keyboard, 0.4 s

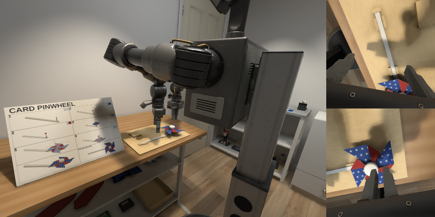R 95 345 945, 0 100 0, 77 0 64, 12. L -20 353 809, -1 100 0, -18 0 98, 100. Base. Camera 458, 1 29 96, 100 -5 0

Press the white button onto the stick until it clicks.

R> d37 r24 w62 z48
